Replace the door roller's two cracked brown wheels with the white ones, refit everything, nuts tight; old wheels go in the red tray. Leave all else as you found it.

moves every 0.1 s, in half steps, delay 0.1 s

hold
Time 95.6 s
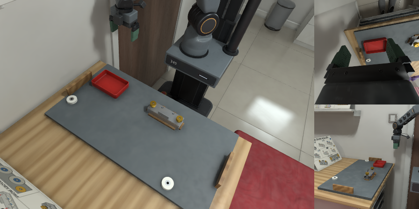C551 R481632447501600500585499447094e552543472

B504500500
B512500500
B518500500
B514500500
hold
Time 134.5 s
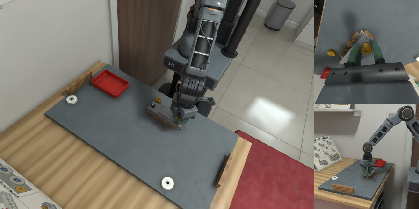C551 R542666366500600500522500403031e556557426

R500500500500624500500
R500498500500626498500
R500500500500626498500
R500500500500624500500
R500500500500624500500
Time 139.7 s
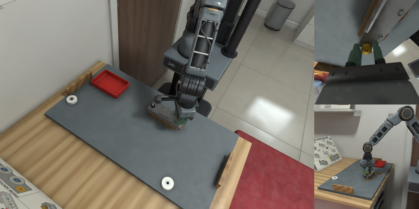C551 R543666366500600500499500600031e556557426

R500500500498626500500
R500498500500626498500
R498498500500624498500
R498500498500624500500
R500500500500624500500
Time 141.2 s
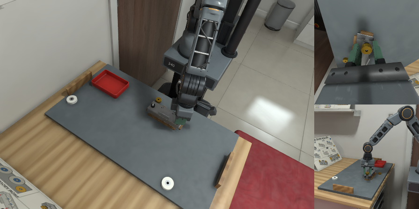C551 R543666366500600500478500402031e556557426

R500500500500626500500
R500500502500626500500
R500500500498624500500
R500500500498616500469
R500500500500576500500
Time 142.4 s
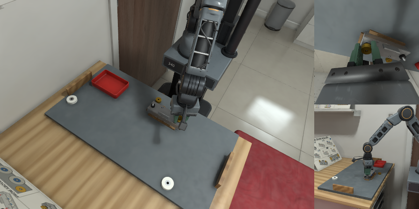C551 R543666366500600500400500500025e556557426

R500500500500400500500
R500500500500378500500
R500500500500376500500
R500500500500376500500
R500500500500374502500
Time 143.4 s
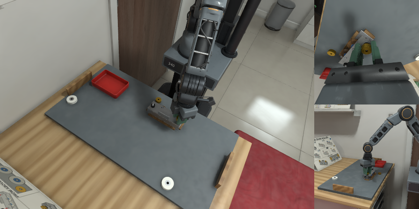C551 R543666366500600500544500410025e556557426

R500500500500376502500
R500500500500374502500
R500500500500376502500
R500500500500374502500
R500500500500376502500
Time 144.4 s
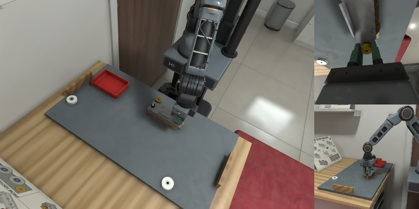C551 R543666366501600500542499591025e556557426

R500500500498376502500
R500500500498376502500
R500502500500374502500
R500502500500376500500
R500502500500384500510
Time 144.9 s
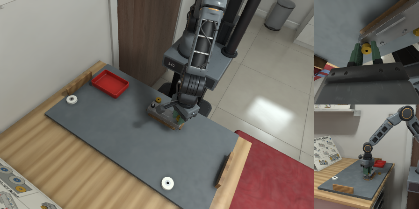C551 R543666366500600501436500577025e556557426

R500500500500426500506
hold
R500500500498496500500
R500500500498508500500
R500498500500546500500
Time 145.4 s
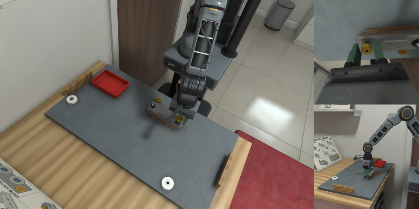C551 R543666366500600500410500543031e556557426

R500498500500588498500
R498498500500610498500
R498500500500616500500
R500500498500618500500
R502500500500616500500
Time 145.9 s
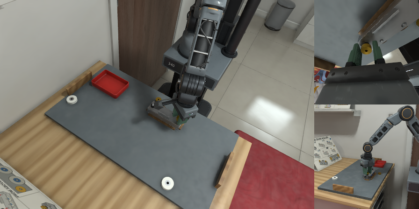C551 R542666366500600500471500596031e556557426

R500500500500616500500
R500500500500616500500
R500500500500616500500
R500500500500616498500
R500500500498616498500
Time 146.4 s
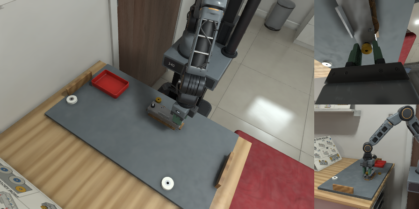C551 R543666366500600500569500573031e556557426

R500500500500616500500
R500498500500616500500
R500500500500616500500
R500500500500616500500
R500500500500616498500
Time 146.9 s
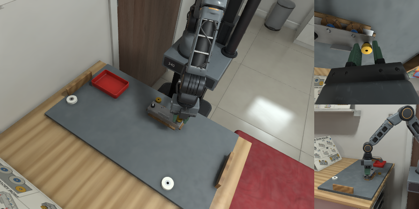C551 R543666366500600500597500477031e556557426

R500500500498616498500
R498500500500616500500
R500500500500616500500
R500500500500614500500
R500500502500614500500
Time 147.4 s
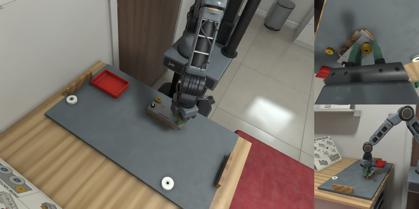C551 R543666366500600500529500404031e556557426

R500500500500616500500
R500500500498616498500
R500500500498618498500
R500498500500618500500
R500500500500608500469
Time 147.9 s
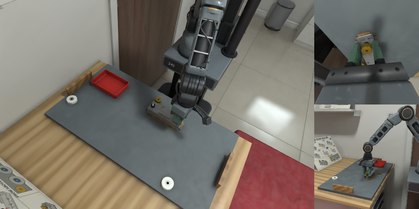C551 R543666366500600500432500427031e556557426

R500500500500570500500
hold
R500500500500504500500
R500500500
hold
hold
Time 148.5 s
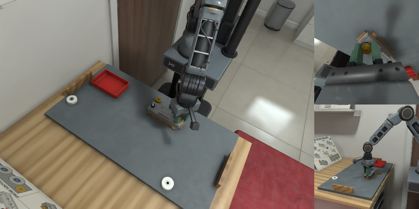C551 R543666366500600500408500461025e556557426

hold
R500500500500454500500
R500500500500406500500
R500500500500384500500
R500500500500386500500
R500500500500386502500
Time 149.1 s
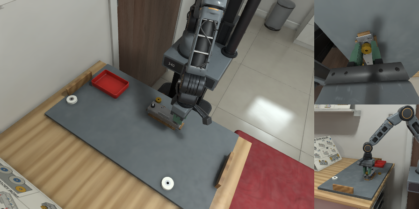C551 R543666366500600500450500414025e556557426

R500500500500384502500
R500500500500384502500
R500500500500384500500
R500500500500382500500
R500500500500384502500
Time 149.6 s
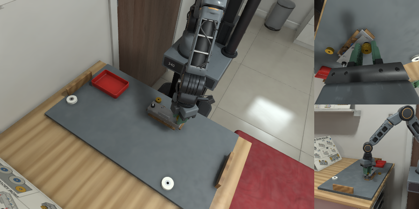C551 R543666366500600500550500413025e556557426

R500500500500386502500
R500500500500384502500
R500500500500384502500
R500500500500384502500
R500500500500384502500
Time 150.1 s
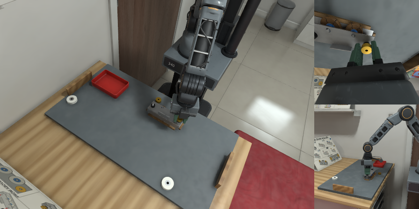C551 R543666366501600500600499499025e556557426

R500502500500384502500
R498502500500382502500
R498502500500384502500
R498502500500384502500
R498502500498384502500
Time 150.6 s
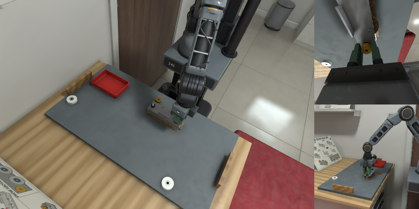C551 R543666366501600500551499586025e556557426

R498502500498384502500
R498502500498384502500
R498502500498386502500
R500502500500384500500
R500502500500384500500
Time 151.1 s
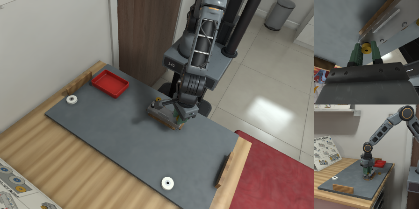C551 R543666366500600500451500587025e556557426

R500502500500392500500
R498502500500432500500
R498502500500474500500
hold
R500502500
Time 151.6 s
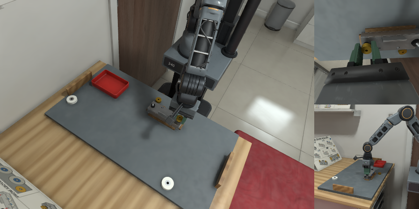C551 R543666366500600500409500543025e556557426

R500500500
R500496500
R500492500
R500484500
R500480500
R500486500
hold
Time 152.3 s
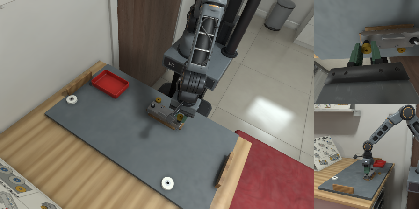C551 R543663366500600500410500543025e556556428

hold
R509500514500540500500
R520502531500582500500
R534508548500608500500
R542518557500616500500
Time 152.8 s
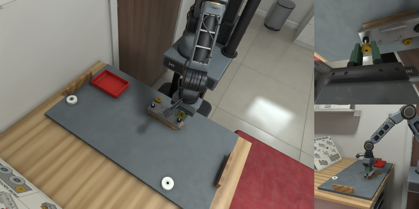C551 R544662369500600500425500566025e557554430

R543534559500618500500
R537546552500618498500
R524550536500614498500
R512542518500600498500
R504532507500562500500
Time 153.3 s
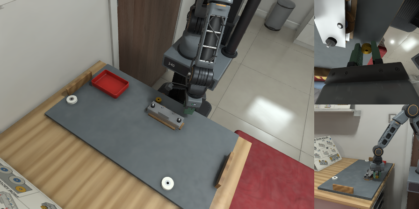C551 R554671382500600500519500598025e560553432

R500520502500524500500
R500510500
R500506498500500500510
R500504500500500500508
R500502500
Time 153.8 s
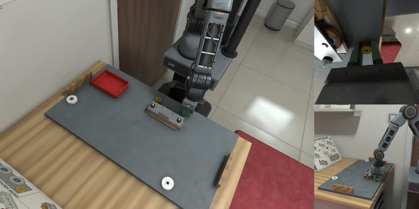C551 R554676383500600500545500589025e560555429

hold
hold
hold
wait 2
R500494500
R500488500
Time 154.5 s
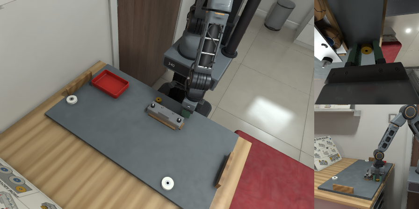C551 R554677383500600500545500589033e560555428

R500482500
R500476498500500500497
R492460489500502500500
R483444477500506500500
R463442448500508500500
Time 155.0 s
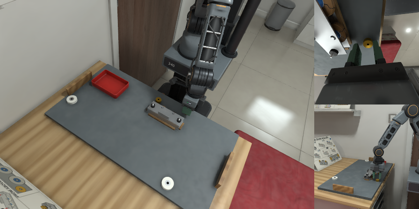C551 R553669382500600500546500589032e560552432

R446452423500510500500
R448480427502510500500
R463502450500508500500
R483508477
hold
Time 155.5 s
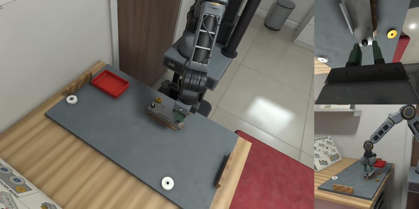C551 R543662367500600500553500585030e556555429

R500500500
R500500500
hold
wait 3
R500516500
R500530500
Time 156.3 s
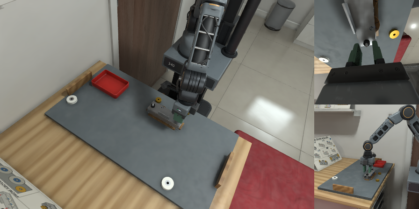C551 R543663366500600499553500585030e556556428

R500530500
R500520500
R500510500
hold
hold
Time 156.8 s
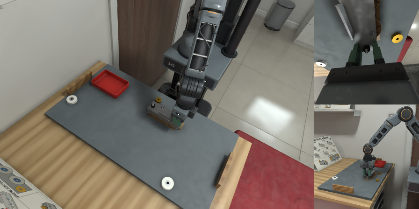C551 R543669366500600500553500585030e555558425

R500500500500500500470
hold
hold
hold
hold
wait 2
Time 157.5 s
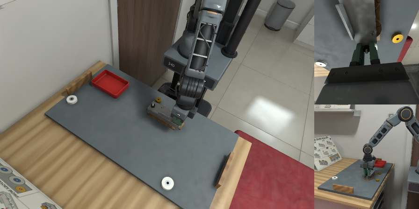C551 R543669366500600500553500585017e555558425

hold
R500490500
R500482500
R500472500
R504468501
R521472502
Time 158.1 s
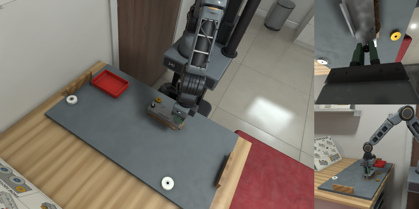C551 R543664366500600499553500585017e556557427

R542490504
R562522504
R568550505
R552562504
R527558503
